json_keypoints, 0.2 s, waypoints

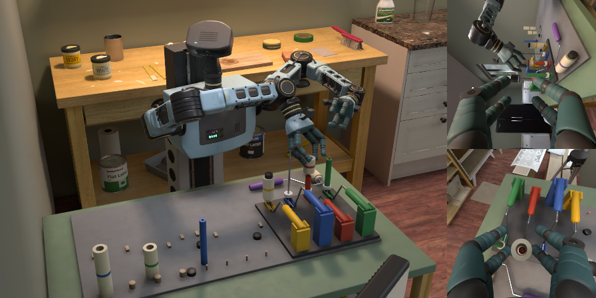R 526 65 172, 67 2 -74, 3 -100 0, 42, tips 18 -29 131, 19 29 131, -19 22 131, -19 -23 131. L 363 310 177, 49 -87 -1, -2 0 -100, 34, tips 18 26 131, 19 -25 130, -19 -25 131, -19 25 131. Base. Camera 1610 -910 950, -76 46 -46, 53 85 -1
{"right": {"points": [445.5, 62.4, 260.7, 524.7, 96.1, 171.6, 526.9, 34.5, 171.5], "thumb": [18.5, -28.9, 131.0], "index": [18.6, 29.0, 131.1], "middle": [-18.6, 22.4, 131.0], "ring": [-18.6, -22.7, 131.0]}, "left": {"points": [304.0, 414.2, 178.0, 362.8, 309.9, 149.7, 363.7, 309.9, 204.2], "thumb": [18.4, 25.8, 130.6], "index": [18.6, -24.9, 130.4], "middle": [-18.6, -25.3, 130.7], "ring": [-18.6, 25.4, 130.6]}, "base": [0.0, 0.0, 0.000]}

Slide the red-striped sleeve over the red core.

{"right": {"points": [446.2, 62.2, 258.6, 525.2, 96.2, 169.4, 527.6, 34.7, 169.3], "thumb": [18.4, -28.7, 130.9], "index": [18.6, 28.7, 131.0], "middle": [-18.6, 4.7, 125.1], "ring": [-18.6, -4.8, 125.0]}, "left": {"points": [304.0, 414.3, 178.0, 362.8, 310.0, 149.3, 363.7, 309.9, 204.5], "thumb": [18.4, 25.9, 130.6], "index": [18.6, -25.0, 130.4], "middle": [-18.6, -25.4, 130.7], "ring": [-18.6, 25.5, 130.5]}}
